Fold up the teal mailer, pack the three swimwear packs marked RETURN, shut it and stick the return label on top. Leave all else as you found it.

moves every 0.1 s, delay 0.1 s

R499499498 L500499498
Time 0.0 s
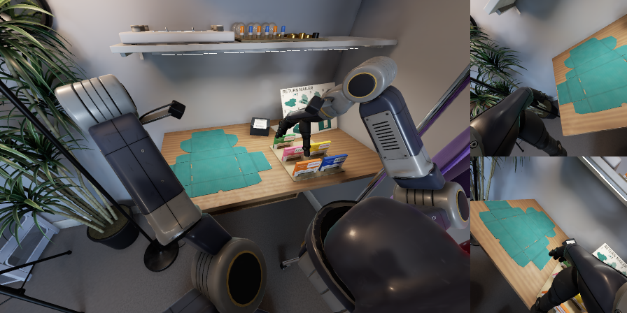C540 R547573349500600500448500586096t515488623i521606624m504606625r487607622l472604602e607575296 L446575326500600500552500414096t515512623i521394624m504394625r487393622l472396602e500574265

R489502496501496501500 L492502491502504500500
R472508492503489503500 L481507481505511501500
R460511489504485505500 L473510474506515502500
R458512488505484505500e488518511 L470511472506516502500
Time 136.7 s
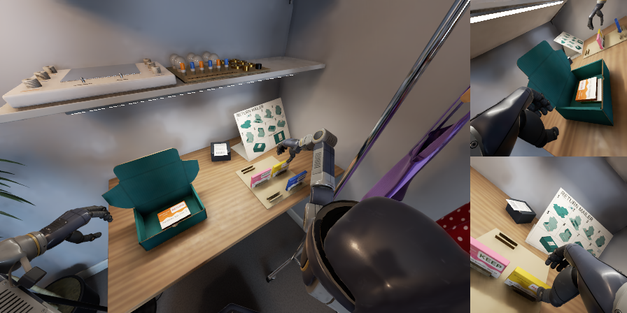C540 R566632403491599514449483584047t515516624i521577625m504578625r488578621l472581609e568618308 L395627308511593535471537412033t514477624i521430625m504430625r487428622l472427610e434631240

hold
hold
R499500498
R498500498
R498499498
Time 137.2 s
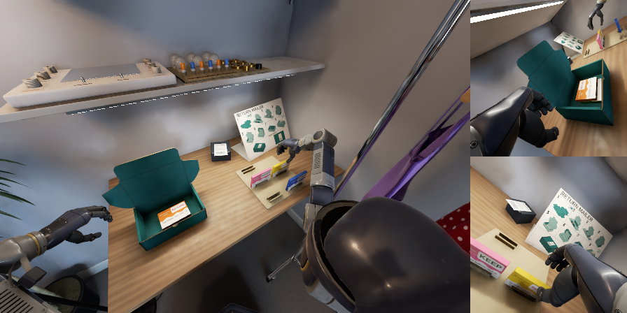C540 R566632403491599514449483584047t515516624i521577625m504578625r488578621l472581609e568618308 L395627308511593535471537412033t514477624i521430625m504430625r487428622l472427610e435631240

hold
hold
hold
R500514498t500505500i500495500m500495500r500495500l500496500
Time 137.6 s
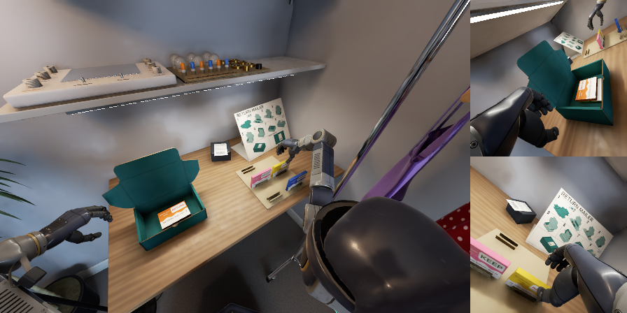C540 R565632403491599514449483584047t515516624i521577625m504578625r488578621l472581609e568618308 L395627308511593535471537412033t514477624i521430625m504430625r487428622l472427610e435631240

R500529498e498508491
R500533498i500495500m500495500r500495500l500496500
R500528499t500504500i500495500m500495500r500495500l500496500
R499516499i500495500m500495500r500495500l500496500
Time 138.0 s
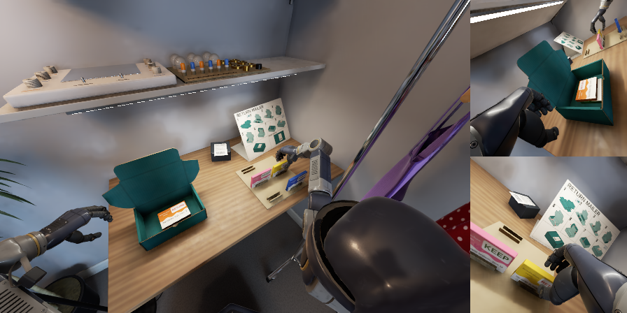C540 R565644403491599514449483584037t515521624i521572625m504573625r488573621l472576609e567621305 L395627308511593535471537412033t514477624i521430625m504430625r487428622l472427610e435631240

Rt500504500i500495500m500495500r500495500l500496500
Rt500504500i500495500m500495500r500495500l500495500
Rt500504500i500495500m500495500r500495500l500495500
Rt500504500i500495500m500495500r500495500l500495500
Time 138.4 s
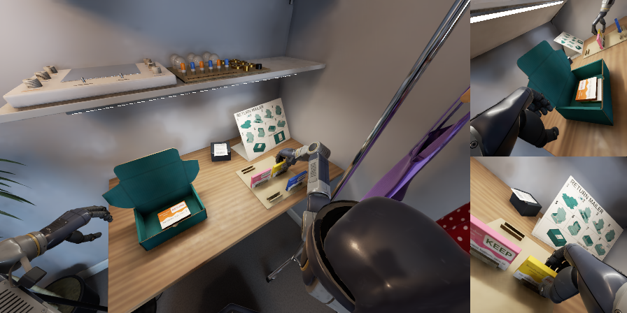C540 R565647403491599514449483584027t515524624i521566625m504567625r488567621l472571609e567622304 L395627308511593535471537412033t514477624i521430625m504430625r487428622l472427610e435631240

R500499499t500504500i500495500m500495500r500495500l500495500
Rt500504500i500495500m500495500r500495500l500494500
Rt500504500i500494500m500495500r500495500l500494500
Rt500504500i500494500m500495500r500495500l500494500
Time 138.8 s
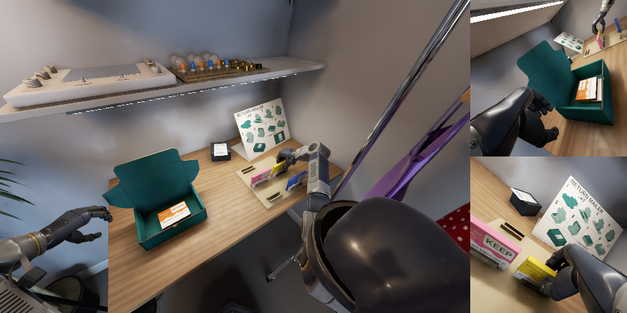C540 R565647403491599514449483584016t515529624i521560626m504561625r488561622l472565609e567622304 L395627308511593535471537412033t514477624i521430625m504430625r487428622l472427610e435631240

Rt499505500i500494500m500495500r500495500l500494500
Rt499500500i500499500m500495500r500499500l500494500
Rt500508498i499496498m500499499r500499499l500494500
Rt501515495i499493497m500498498r500498499l501498499
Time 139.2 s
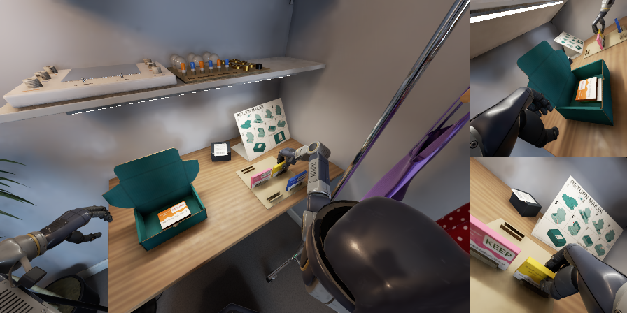C540 R565646403491599515449483584012t515529625i521556626m504556626r487557622l472557610e567622304 L395627308511593535471537412033t514477624i521430625m504430625r487428622l472427610e435631240

Rt502521493i499490496m500497497l501497499
hold
Rt502518494r501497499l501498499
R500494499
R500484499
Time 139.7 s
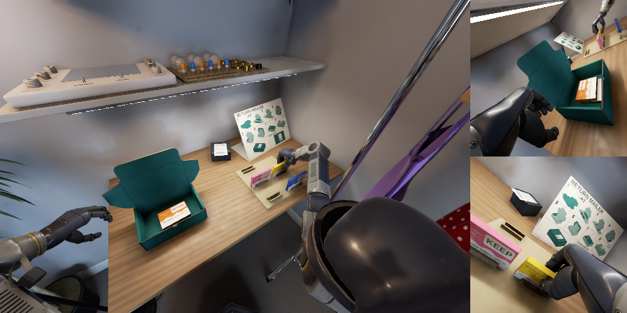C540 R565647403491599514449483584009t515531624i521555626m504556625r488556622l472557610e567622304 L395627308511593535471537412033t514477624i521430625m504430625r487428622l472427610e435631240

R500474499r500498499l501499500
R500472498
R499467498
R498457498
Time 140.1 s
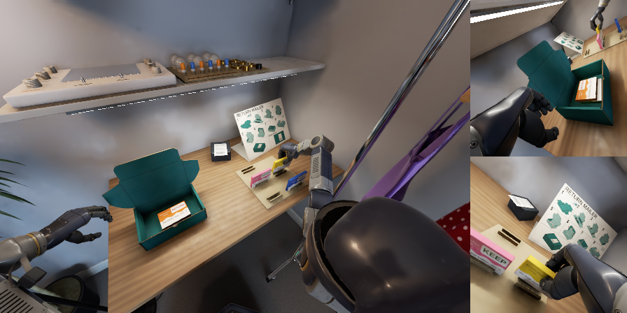C540 R565637402491599514449483584009t516532624i521556626m504556625r488555621l473556609e568620306 L395627308511593535471537412033t514477624i521430625m504430625r487428622l472427610e435631240

R489457494500499499500
R474467486498499499500
R461481479497498498500
R455492475497498498500
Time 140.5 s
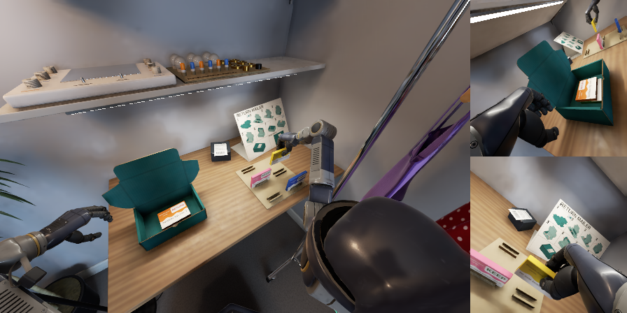C540 R558621399492599513448485584009t516532624i521556626m504556625r488555621l473556609e568617309 L395627308511593535471537412033t514477624i521430625m504430625r487428622l472427610e434631240

R454497475496498498500e489510494
R454498475496498498500e490508496
R454499475496498498500t500517494m501497499r500499500l500499500
R454499475496498498500
